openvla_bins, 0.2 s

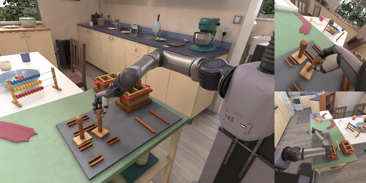R -155 86 638, -25 94 22, -80 -33 51, 21, tips 12 21 105, 18 54 106, 3 56 106, -11 49 102. Base. Camera 514, 5 -87 -48

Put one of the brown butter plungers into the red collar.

128 110 120 128 128 128 20 128 128 128 128 128 128 128 128 128 128 128 128 128 128 128
